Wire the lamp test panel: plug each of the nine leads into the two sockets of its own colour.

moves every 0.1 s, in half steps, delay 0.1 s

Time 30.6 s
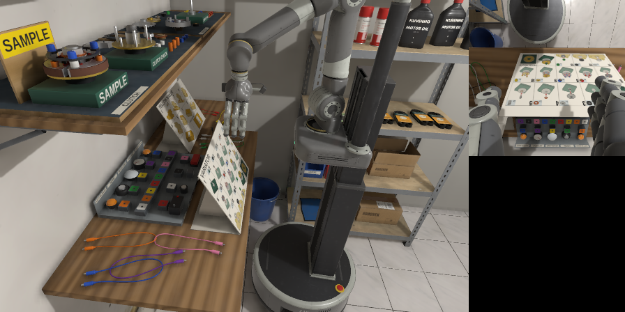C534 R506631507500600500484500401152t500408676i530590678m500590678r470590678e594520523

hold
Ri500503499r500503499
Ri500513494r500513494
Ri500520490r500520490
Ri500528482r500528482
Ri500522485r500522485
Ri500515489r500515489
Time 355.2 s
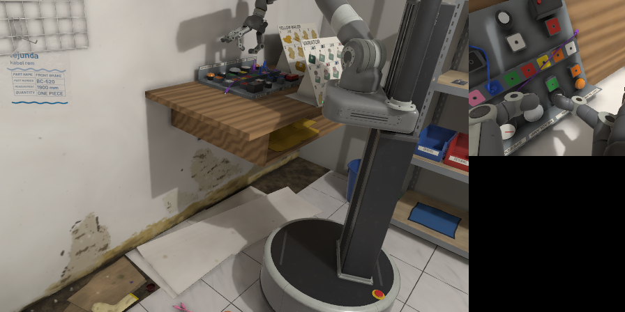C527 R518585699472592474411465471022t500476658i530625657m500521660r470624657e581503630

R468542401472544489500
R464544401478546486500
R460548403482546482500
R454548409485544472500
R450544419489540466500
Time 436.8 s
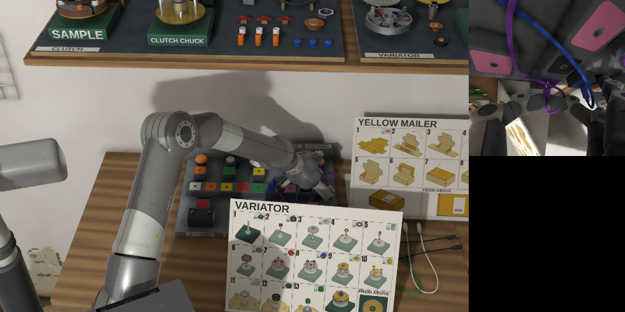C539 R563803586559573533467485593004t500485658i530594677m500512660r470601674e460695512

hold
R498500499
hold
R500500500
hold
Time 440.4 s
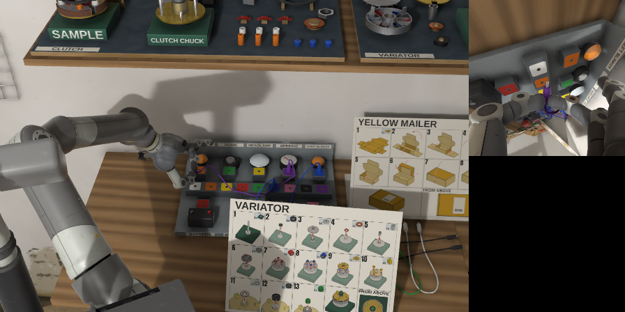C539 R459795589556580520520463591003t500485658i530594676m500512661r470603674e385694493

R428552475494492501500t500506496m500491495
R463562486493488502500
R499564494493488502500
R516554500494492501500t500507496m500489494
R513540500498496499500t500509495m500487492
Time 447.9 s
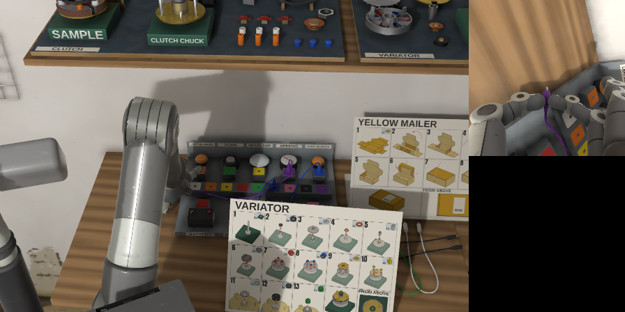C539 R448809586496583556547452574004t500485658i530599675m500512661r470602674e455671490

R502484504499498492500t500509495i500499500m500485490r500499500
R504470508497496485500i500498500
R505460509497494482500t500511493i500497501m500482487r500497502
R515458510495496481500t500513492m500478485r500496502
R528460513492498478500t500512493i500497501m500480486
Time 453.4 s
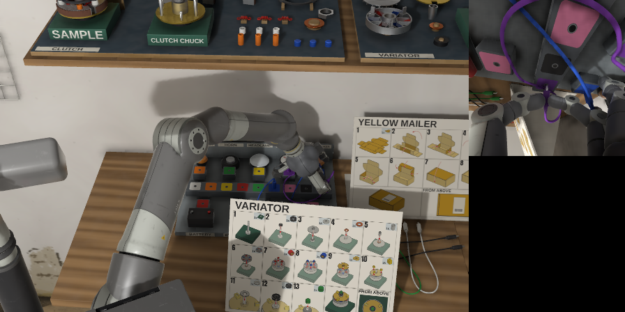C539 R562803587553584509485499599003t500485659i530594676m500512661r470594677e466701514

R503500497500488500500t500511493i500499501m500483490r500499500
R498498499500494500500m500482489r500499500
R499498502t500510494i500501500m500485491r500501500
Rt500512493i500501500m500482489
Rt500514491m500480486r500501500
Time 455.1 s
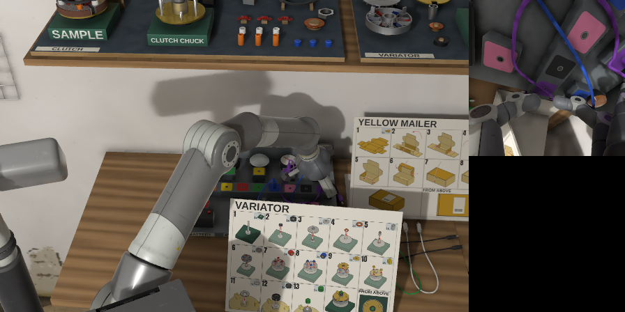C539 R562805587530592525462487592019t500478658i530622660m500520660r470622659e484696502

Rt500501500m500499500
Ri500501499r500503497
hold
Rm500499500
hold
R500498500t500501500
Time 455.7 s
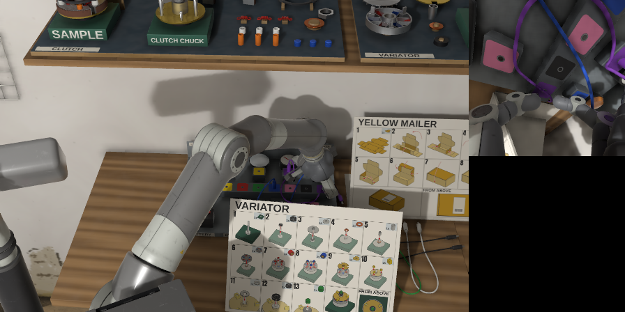C539 R562805587525593527460484590017t500479658i530625657m500519660r470622659e489697500

Rm500499500
R503500500
hold
R500500500
hold
R498502499
R498510499
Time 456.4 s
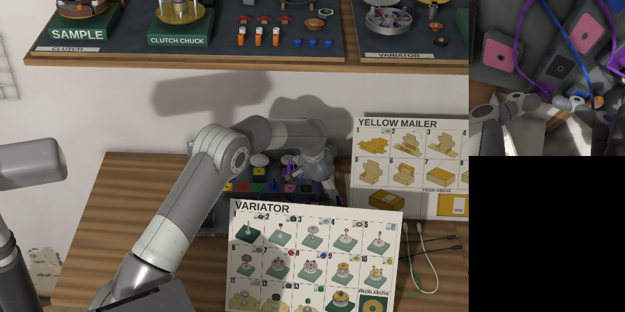C539 R562805587525593527460484590016t500479658i530625657m500518660r470622659e489697500

R499512502498502499500
R499512502
hold
Rt500500501
R497506500
Rt500500502
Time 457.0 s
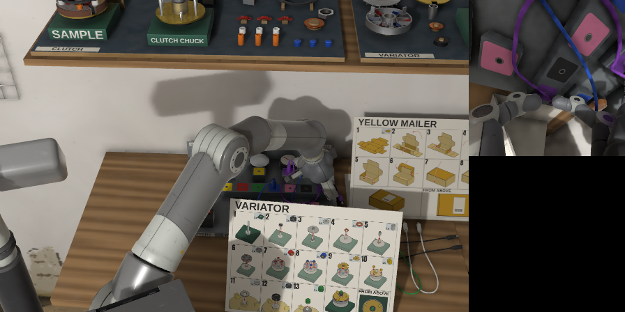C539 R562807587526593526461485591015t500480657i530625657m500518660r470622659e488698501

R497506500502500501500m500499501r500503498
Rt500504501m500496500
Rm500495500
Rm500495500
Rt500503501m500495500
Rm500495500
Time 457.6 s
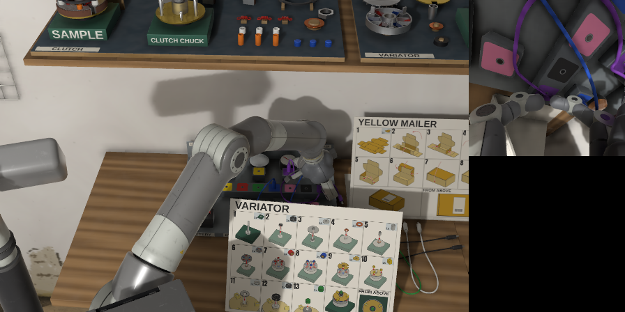C539 R562807587526593527461485591007t500484657i530625657m500514660r470624657e489698500

Rt500503501m500495500
Rt500503501m500495500
Rt500503501m500495500
R497500500t500503501m500495500
R497494500t500504500m500494499
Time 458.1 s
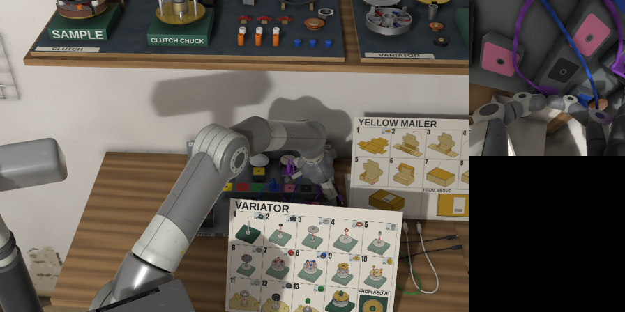C539 R562807587526593527461485591000t500488658i530625657m500508661r470625657e488698500

R499488502t500504500
R500480500t500505499
R500474500t500505499
R500470500t500506499
R500478500t500503497i500499501m500493495r500499501
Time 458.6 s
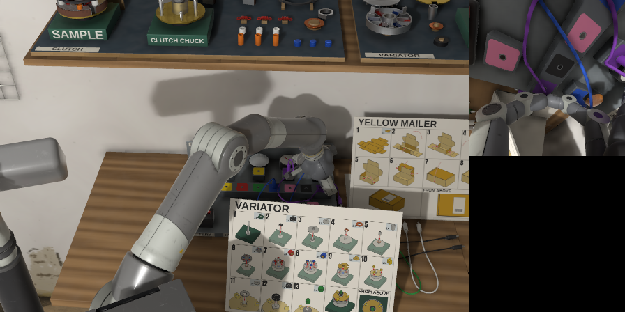C539 R562802587526593527461484591000t500490659i530625657m500508663r470625657e488695499

Rt500505495i500495504m500487492r500494505
R500498500t500508494i500493506m500483489r500493506
Rt500504497i500493506m500494495r500492506
Rt500504498i500492506m500494495r500492506
Rr500492506
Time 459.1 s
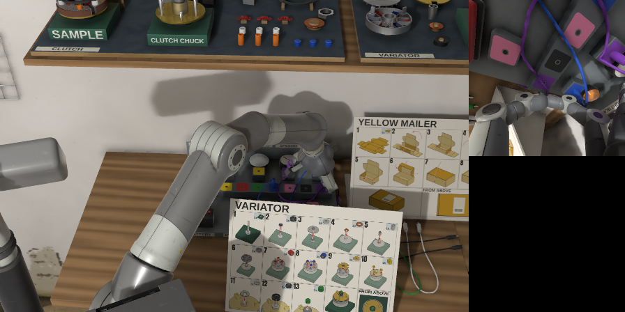C539 R562800587526593527461484591000t500490658i530618663m500508662r470617663e487695499

Rt500506496m500489493r500493505
Rt500504497i500492505m500492495r500492505
Rt500501499i500492505m500497498r500492505
Rm500497497
R500498500i500498501r500499501
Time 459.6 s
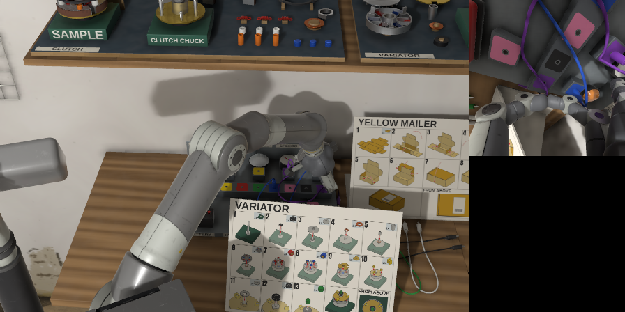C539 R562800587526593527461484591000t500490658i530607670m500509661r470606671e487695499

R500484500501502496500t500501499i500502499r500503498
R500468500502506491500i500503498m500497498r500504497
R498456499504508488500i500503498r500504497
R500450497506510487500t500500499i500502498
R495446496508510486500i500502499r500502499
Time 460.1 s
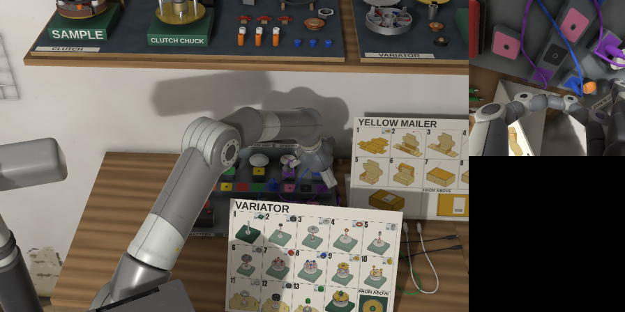C539 R562793587533590528464484592000t500490657i530608669m500509661r470608669e481689498

R491448495510512485500
R491452492511512486500
R489460494509510489500
R494476495505506494500
hold
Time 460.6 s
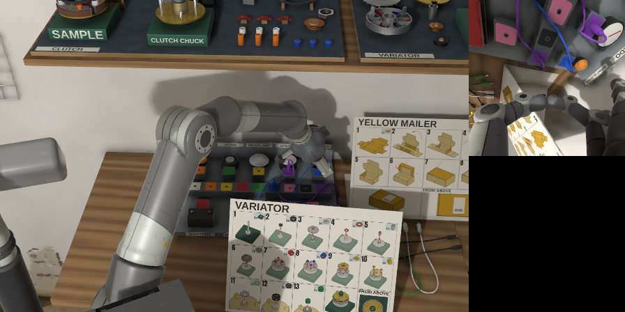C539 R560780586546583532471480594000t500489657i530610668m500509660r470610668e471681496

hold
hold
hold
hold
R493500505500484497500t500500499i500501499m500499499r500501499
R487498510500468497500t500495500i500506495m500504499r500506496
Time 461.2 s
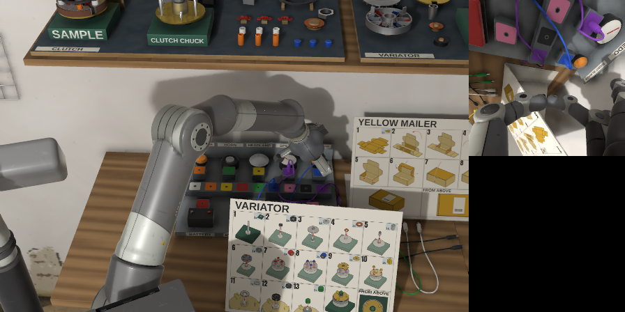C539 R560780586546582533470480593000t500489657i530610668m500509660r470610668e470680494

R485496509498462499500t500490501i500512491m500510500r500512491
R484498510498462499500t500488501i500513490m500512500r500514490
R483498512498462499500t500492501m500509501
R483498512498462499500m500504500
R486498512498462499500t500499500i500502498
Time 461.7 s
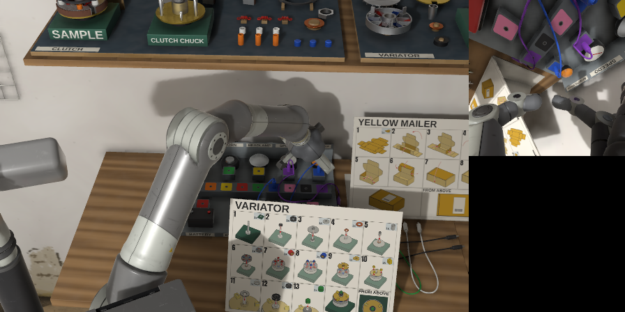C539 R555779589534582546439483577018t500478658i530623658m500520660r470624658e482678485

R486500512498462499500m500499500
R486500512500462500500
R484500513498460499500t500501500
R484502513496462499500
R483502517494462501500m500499500
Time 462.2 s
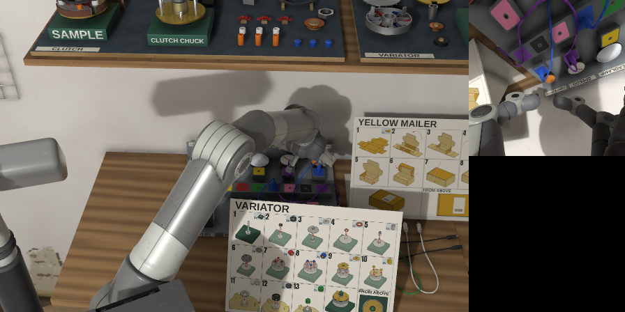C539 R551779592519582553416485553018t500478658i530624657m500520660r470625657e492681478

R481504518492462501500
R482506519488464498500
R481508521488464498500
R480510522487464500500
R482510519487466500500
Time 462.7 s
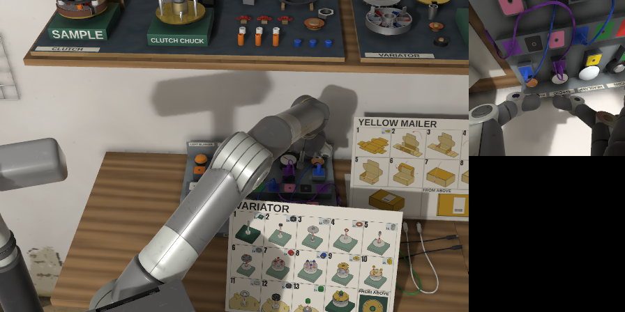C539 R544781598500588548402490518017t500479657i530625657m500519660r470625657e501692482

R482510519488466498500
R482512519488464498500
R485518519487464500500
R487530520486468499500
R487538520484472497500
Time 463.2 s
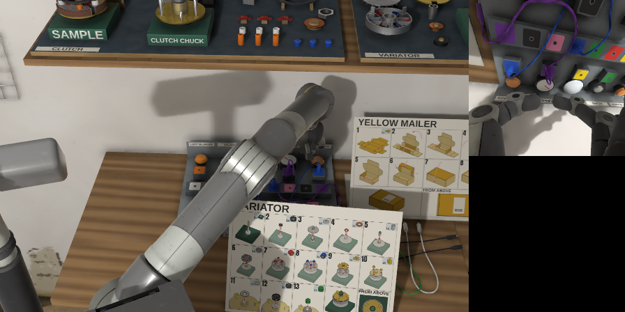C539 R540785603486593535402491485017t500479657i530625657m500519660r470625657e503707495

R489540514484478497500
R495540506486484499500
R499524502493492499500
hold
hold
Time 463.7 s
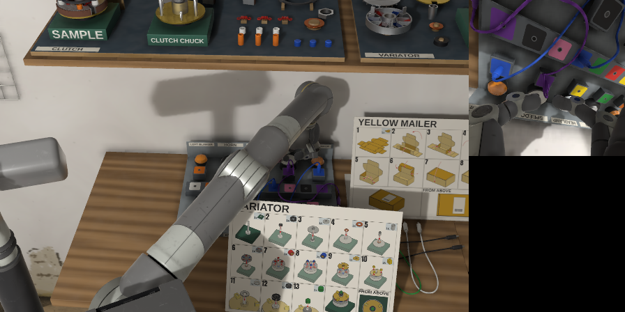C539 R538794605483596522405490470017t500479657i530625657m500519660r470625657e500721505

hold
hold
hold
R498512499
R497526500
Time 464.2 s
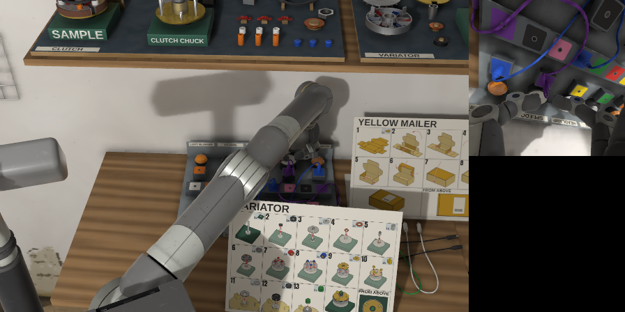C539 R538794605483596522405490471017t500479657i530625657m500519660r470625657e500721505

R499532502
R499528502
R498520499
R498514499
R500506500
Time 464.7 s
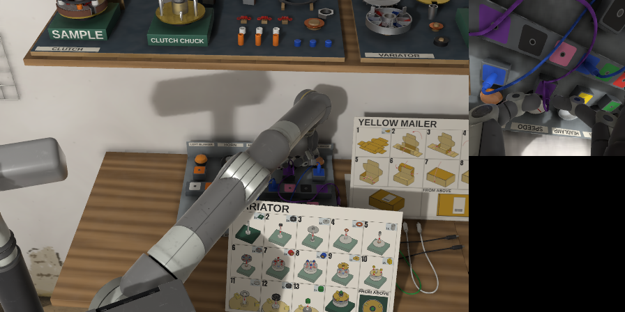C539 R537801605483596522405490471017t500479657i530625657m500519660r470625657e501723505

hold
hold
Rt500504501m500496500
Rm500495500
Rt500504500m500495500
Rt500504500m500495500
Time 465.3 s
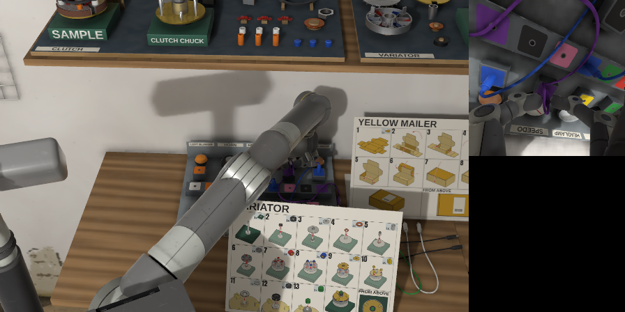C539 R537802605483596522405490471011t500481658i530625657m500515660r470625657e501723505

Rt500504500m500495500
Rt500504500m500495500
Rt500504499m500500499
Rt500501499m500501499
Rt500502498i500499501m500496497r500499501
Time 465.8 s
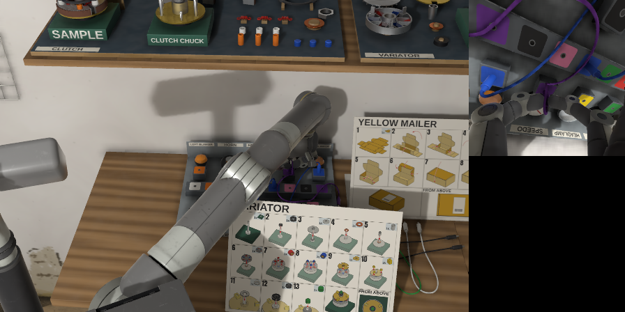C539 R538801605483596522405490471003t500485659i530625657m500512661r470625657e501723505

Rt500503498i500494505m500492497r500494505
Rt500503498i500493506r500493506
Ri500492506m500492497r500493506
Ri500492506r500492506
Ri500492506r500492506
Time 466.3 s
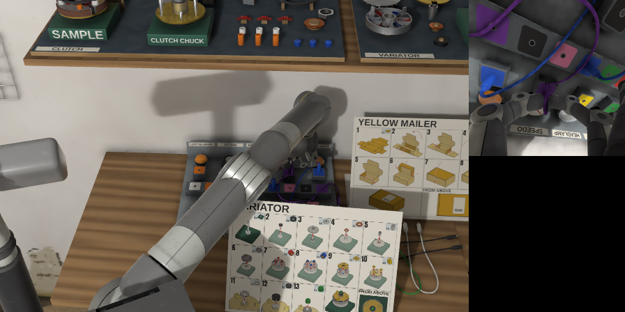C539 R537801605483596522405490471003t500485658i530617663m500511661r470618663e501723505

Ri500492505r500492506
Ri500493504r500494504
Rt500502498i500500499m500496497r500499500
Rt500499499i500510494m500501499r500509493
Rt500497499i500516489m500505499r500513490
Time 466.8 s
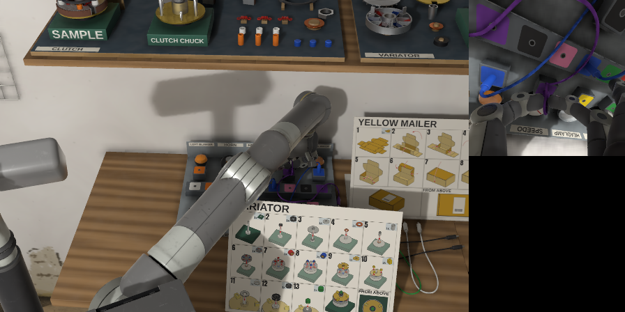C539 R537801605483596522405490471003t500485658i530609668m500511661r470609669e501723505

R500500500t500496500i500513490m500506500r500514489
hold
Ri500504496m500502500
hold
Ri500505496
Ri500505496
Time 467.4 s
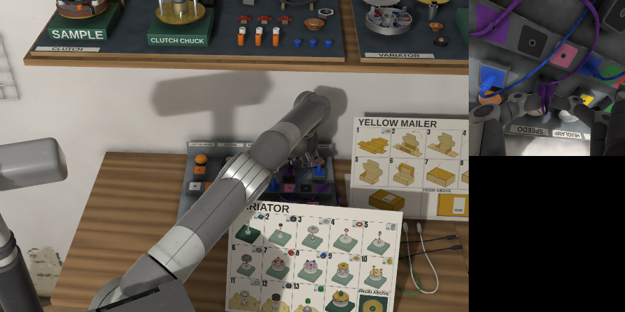C539 R537802605483596522405490471012t500481658i530621661m500517660r470624657e501723505

hold
R500508497i500501499
R501516496i500501499
R502518494
R501514496
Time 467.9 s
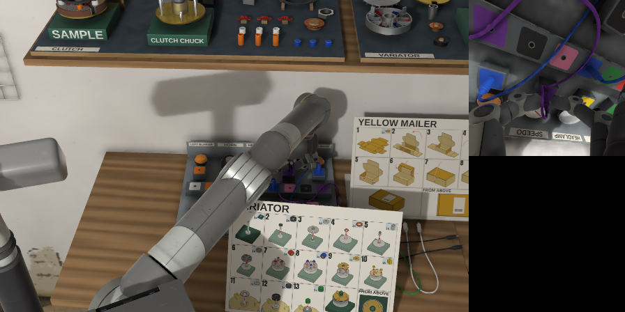C539 R538804604483596522405490471012t500481658i530623658m500517660r470624657e501723504

R501506498
R500502500
hold
Rt500501500
Rt500504500m500496500
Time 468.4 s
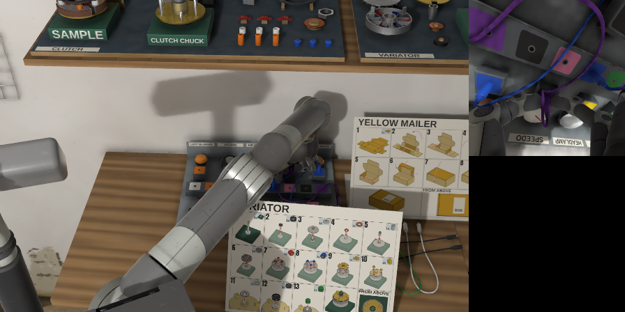C539 R538805604483596522405490471012t500481658i530623658m500517660r470624657e502723504

Rt500505500m500495500
Rt500505500
Rt500504500m500495500
Rt500504500m500495500
Rt500504500m500495500
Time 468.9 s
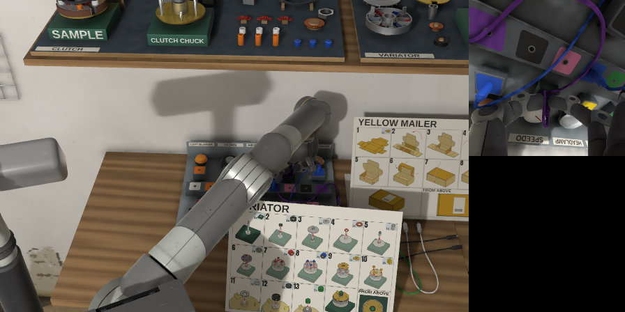C539 R538805604483596522405490471001t500486658i530623658m500511660r470624657e502723504

Rt500504500m500495500
Rt500499500m500495500
Rm500494500
Rt500502499i500501499m500497498r500499501
Rt500506497i500498501m500495496r500495504
Rt500508496i500494505m500493494r500493506
Ri500491507m500492495r500492506
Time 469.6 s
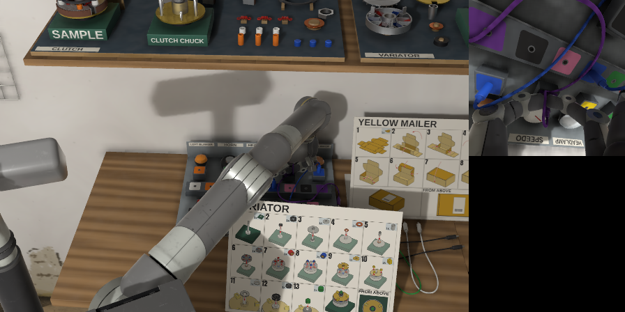C539 R538805604483596522405490471000t500487659i530622659m500507661r470623658e502723504

Rt500504498i500493505m500495497r500492506
R500494500r500492506
R500488500t500504498r500492505
R500480500t500505497i500501499m500493496r500492505
R500474500i500502499m500492496r500492505
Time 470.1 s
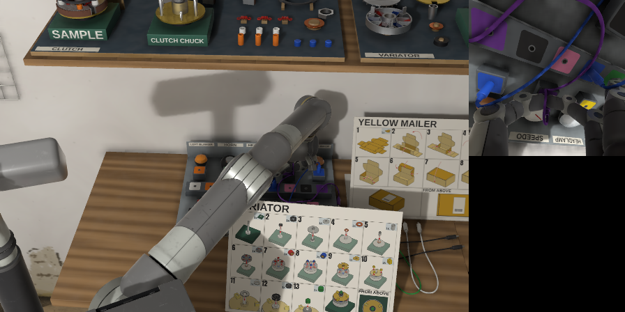C539 R538804604483596522405490471000t500488658i530607671m500507660r470612667e501722504

R500470500t500506497m500491495r500492505
R500468500i500503498m500490494r500492505
R500468500t500507496r500492504
R501468498i500501499r500494503
R500468497i500501499r500496502
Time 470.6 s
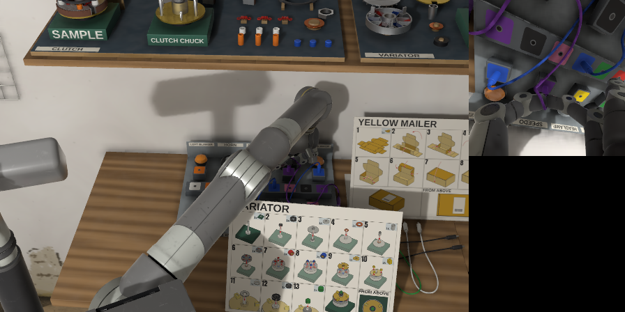C539 R538796604483596522405490471000t500489658i530607671m500507660r470600674e500720504

R498470499r500497501
R500478500
R500488500
hold
hold
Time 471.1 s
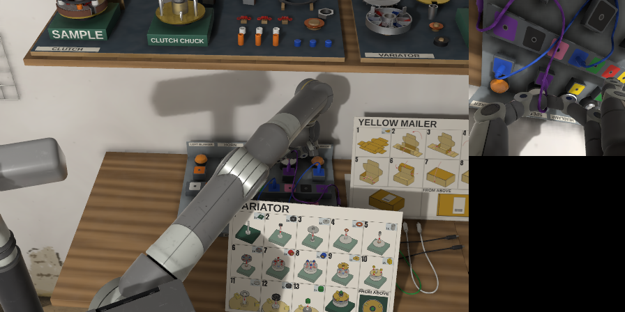C539 R538791604483596522405490471000t500489658i530603674m500507660r470595676e499718504

R505480494502500501500t500508495m500487492
R512462489506502502500t500509494m500486491
R517446483509506502500
R519436479512506502500
R522426479516508503500t500510494m500485491
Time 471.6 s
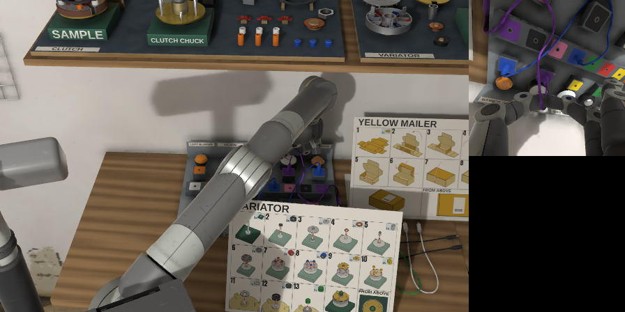C539 R540783602482595526404490473000t500489659i530603674m500506660r470595676e502710497

R523432478519512502500t500510494
R523448480523518500500
R523450480528524500500
R523446478532526498500
R523448478534528499500
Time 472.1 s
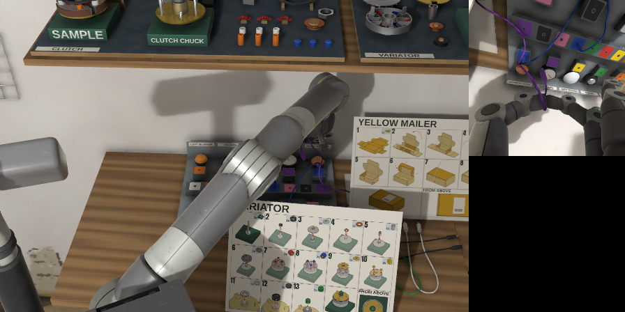C539 R547767597487588546401494485000t500489658i530603674m500506660r470595676e504695481

R525450479536530500500
R526448477534530499500
R524446476531530499500
R523446478526530500500
R514444476519528502500
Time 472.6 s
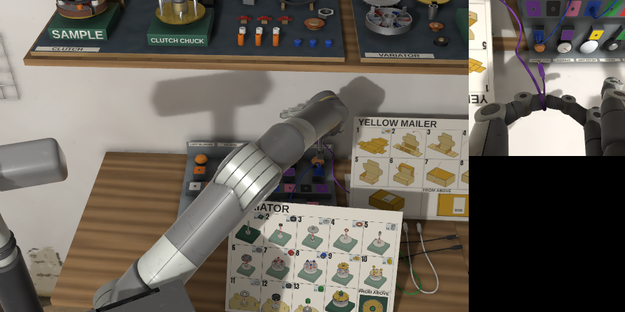C539 R554752592505569572401495512000t500489658i530603674m500506660r470595676e502680459

R500446477513526503500
R479456478508522499500
R465470482504516498500
R475486490501508498500
hold
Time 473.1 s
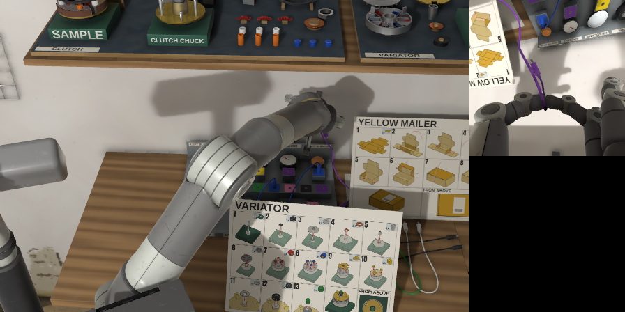C539 R551739586523560577406492534000t500489658i530603674m500506660r470595676e488667451

hold
hold
hold
hold
hold
